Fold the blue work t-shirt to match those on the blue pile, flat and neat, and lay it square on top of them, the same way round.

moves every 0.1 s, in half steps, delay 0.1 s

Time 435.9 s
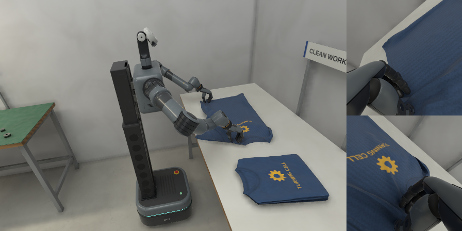C530 R580706515502600501598498517021t516527624i525565624m506563625r486559621e505624444 L556707655502600501402502482018t517473624i525441625m506438625r486438621e452629686

R506504501t500506500i500495500m500495500r500495500 L506504501t500495500i500505500m500505500r500505500
R506502501t501507500i499493500m500494500r501494500 L506504503t500495500i499506500m500505500r500505500
R506502501t501507500i499493500m500494500 L506504503t500493500i499506500m500506500r500505500
R506502501t500507499i499493499m500494499r500494500 Li499506499m500506500r500505500
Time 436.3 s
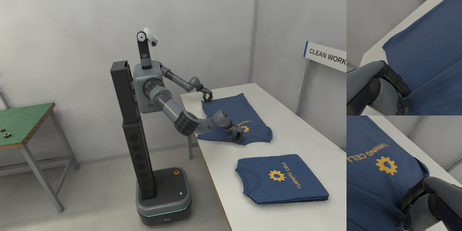C530 R581706515502600501598498517009t517533624i525559625m506556625r487552621e505624444 L557707656502600501402502482007t516468624i524447625m506444625r487445621e453630686

Rt500508499i499492499m500494499 L502502500t500493499i500505498m500506499r500506500
R502502500t500507499i499493499m500494499 Lt501496499m500507499r501506500
Rt500504499i499493499m500494500 Lt501488497i500506498m500504498
Rt501510497m500497498 L500502500t502480494i499509497m500505497
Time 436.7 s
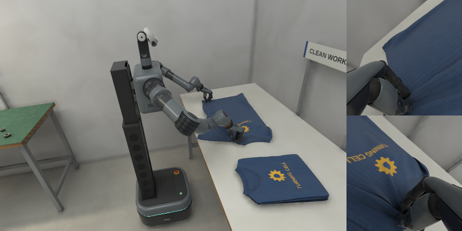C530 R582706515502600501598498517003t516533625i524553626m506552626r487548621e505624444 L557707656502600501402502482001t516468625i524451624m506449626r487451622e453630686

R500502500t502519494i499491496m500495497 Lt503474491i499511495m500506496
Rt503526491i499488495m500494496 Li499512495
Rt503527491
hold
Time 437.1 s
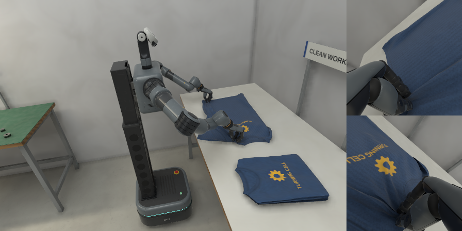C530 R582706515502600501598497517001t516533625i524549624m506552625r487548621e506624444 L557707656502600501402502482000t516466625i524450625m506449625r487452622e453630686

hold
Ri499489496m500492497
R500498498 L500498500
R500492498m500492496 L500492500
R500486500 L500486502
R500482502 L500482502
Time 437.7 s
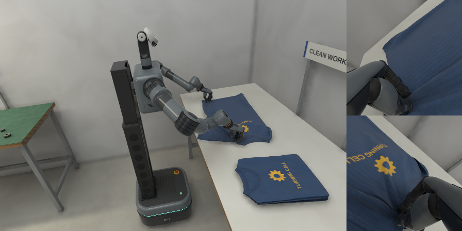C530 R582705515502600501598498517001t516534625i524551625m506552626r487548621e505624444 L557706655502600501402502482000t516466625i524450625m506449625r487452622e453630686

R500482500 L500482500m500506497
R500484498 L500484498
R500486498 L500484500
R500484500 L502484500
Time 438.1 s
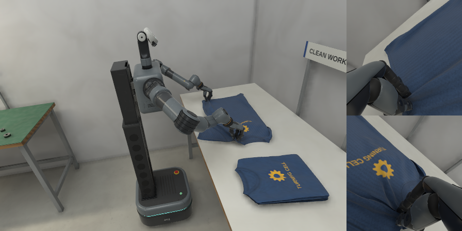C530 R582702515502600501598497517001t516534625i524551625m506552626r487548621e505621444 L557703656502600501402502482000t516466625i524450625m506449625r487452622e453627686

R500484500 L500484500
R500484500 L500484500
R500484500 L500484500
R500484500 L500482500
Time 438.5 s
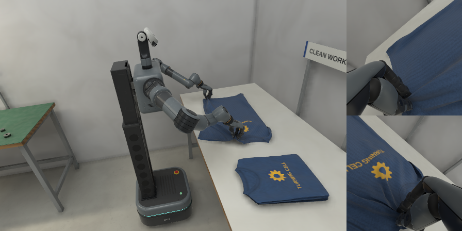C530 R582698515502600501598498517001t516534625i524551625m506552626r487548621e505619443 L557699656502600501402502482000t516466625i524450625m506449625r487452622e453624687

R500488500 L500486500
R500494500
hold
hold
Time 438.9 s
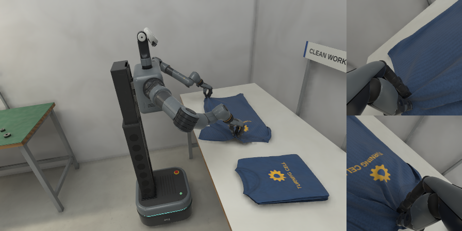C530 R582696515502600501598497517001t516534625i524551625m506552626r487548621e504618443 L557696656502600501402502482000t516466625i524450625m506449625r487452621e453622687

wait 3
R504490499500500498500 L508490501500502498500
R510480499501500496500 L516478502501502496500
R514474500501500494500 L520472503501500494500
R516472500501500494500 L520472503501500494500
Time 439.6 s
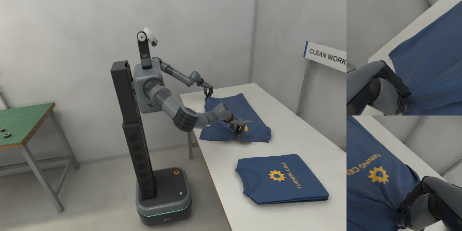C530 R583694515504600501598496517001t516534625i524551625m506552626r487548621e504617442 L559694656504600501402504483000t516466625i524450625m506449625r487452621e453622687

R516470498501502494500 L524470503501502494500
R516468498501502494500 L526466504501502492500e510486501
R516466498501502492500 L524464503501502492500
R518464499501502492500 L526462504501502492500
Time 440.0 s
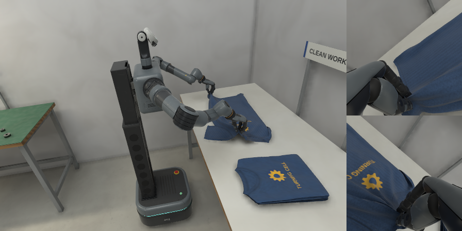C530 R587687515508600502598491517001t516534625i524551625m506552626r487548622e504615442 L564688657509600501402509484000t516466625i524450625m506449625r487452621e455620688

R518462499501500492500 L526460504501500492500
R518460499501500490500 L526456504501500490500
R516458498501502490500e498480498 L524456503501502490500
R516456498501502490500 L524454503501502490500
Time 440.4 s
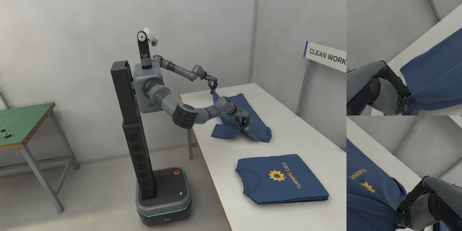C530 R591679515515599503598485516001t516534625i524551625m506552626r487548622e504612442 L570679657515599502402515485000t516466625i524450625m506449625r487452621e457618688

R516452500501502490500 L521450505501502490500
R514452500501502490500 L520450505501502490500
R514450498501502490500 L518450503501502490500
R512450498501502490500 L516446502501502490500
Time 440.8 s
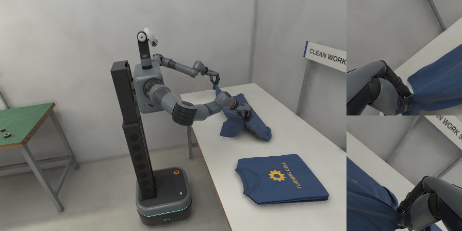C530 R595668515523597503596477514001t516534625i524552625m506552626r487548622e503609441 L575668658522597503404523487000t516466625i524450625m506449625r487452621e457616688

R512446500502502488500 L514444502502500488500
R510446501502500488500 L512442502502500488500
R510444501501500490500 L508444501501500490500
R510442499501500490500 L510440503502500488500
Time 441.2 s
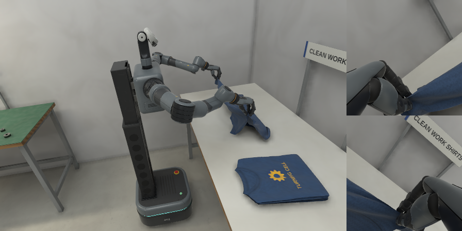C530 R598657515531595504594469513001t516535625i524552625m506552626r487548622e502605441 L579656659530595504406531487000t516466625i524450625m506449625r487452621e457612688

R510440499502500488500 L510438503502500488500
R510440499502500488500 L510436503502500488500e498468498
R510440499502500488500 L508436501502500488500e494468499
R508438499502500488500 L506436501502500488500
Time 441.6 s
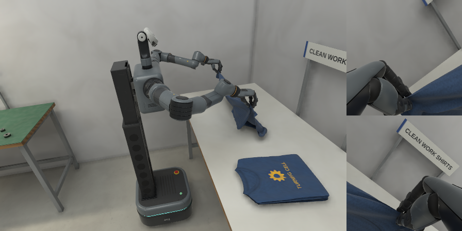C530 R600643515538592505591461513001t516535625i524552625m506552626r487548622e500601440 L581642659539592505409539488000t516466624i524450625m506449625r487452621e456606688

R506438501502500488500 L506438501501500490500
R506438501502500488500 L506436501501500490500
R504440499502500488500 L504436503502500488500
R504440499501500490500 L502438502502500488500
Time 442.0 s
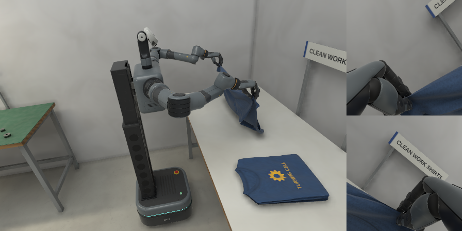C530 R602630515547588507587453512001t516535625i524552625m506553626r487548622e498598440 L583628660546589506412546488000t516466624i524450625m506449625r487452621e455601688

R502440500501500490500 L500440500502500488500
R500442500502500488500 L500440500502500488500
R500444500501500490500 L500442500501500490500
R498446498501500492500 L498444500501500492500
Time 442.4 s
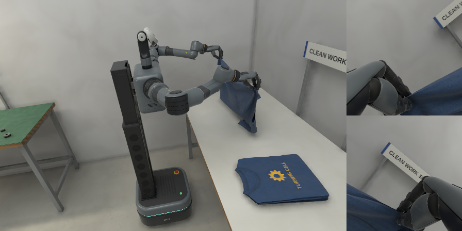C530 R603616515554584508583446512001t516535625i524552625m506553626r487548622e497594440 L584614660554584507417554489000t516466624i524450625m506448625r487452621e453596687

R496446497501500492500e490482501 L496444499501500492500
R494446499501500492500e490482501 L494444499501500492500
R494448499501500492500e492482503 L494448499501500492500
R494450499501500492500 L494448499501500492500
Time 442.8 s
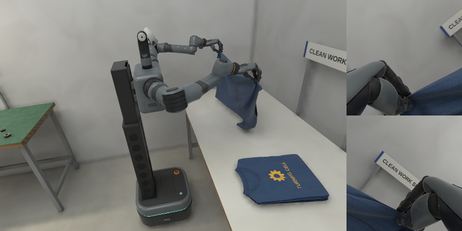C530 R602604515559581509580441511001t516535625i524552625m506553626r487548622e495591440 L583602660559581508420559490000t516465624i524450625m506448625r487452621e451590685

R494452499501500492500 L492450499501500494500
R492456499501500494500 L492452499501500494500
R490456499501500494500 L492456499501500494500
R490456499501500494500 L490456501501500494500
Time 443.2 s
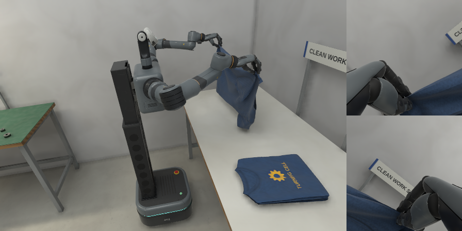C530 R601594515563577509577437511001t516535625i524552625m506553626r487548622e493588440 L582591660563578509423563490000t516465624i524450625m506448625r487452621e448582682

R490458499499500494500 L490458501501500494500
R490460497499500494500 L490458499501500494500
R492462499501500494500 L490462499501500494500
R492466499501500494500 L490466499501500494500
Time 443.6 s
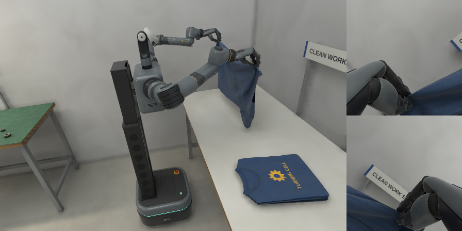C530 R599585514566574509574433511001t516535625i524552625m506553626r487548622e491586440 L580582659566575509426567490000t516465624i524450625m506448625r487452621e444575678

R490468499501500494500 L490466499501500494500
R490470499 L490470501501500496500
R490472499501500496500 L490472499501500496500
R492476499501502496500 L492476499501500496500
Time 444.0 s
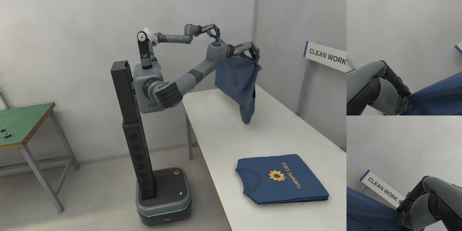C530 R597577514569572510571431510001t516535625i524552625m506553626r487548622e489585440 L578574659569572509429570491000t516465624i524450625m506448625r487452621e441571676

R496486499 L496486499
hold
hold
hold
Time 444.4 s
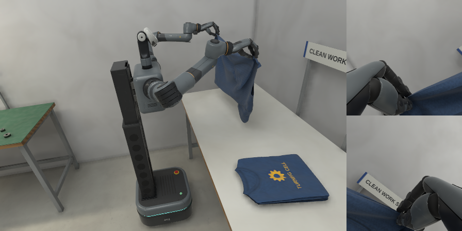C530 R596574514570571509570429510001t516536625i524552625m506553626r487548622e489585440 L577571659570571509430571491000t516465624i524450625m506448625r487452621e440570675

hold
hold
hold
hold
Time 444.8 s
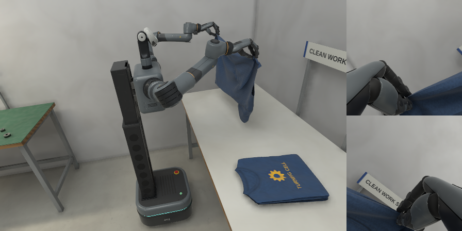C530 R596574514570571509570429510001t516535625i524552625m506553626r487548622e489585440 L577571659570571509430571491000t516465624i524450625m506448625r487452621e440570675

hold
hold
hold
hold
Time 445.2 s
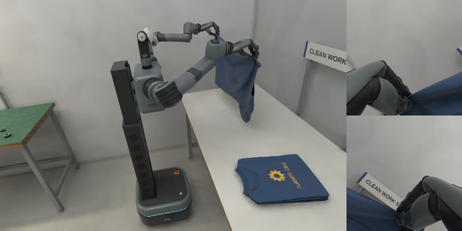C530 R596574514570571509570429510001t516535625i524552625m506553626r487548622e489585440 L577571659570571509430571491000t516465624i524450625m506448625r487452621e440570675

hold
hold
hold
hold
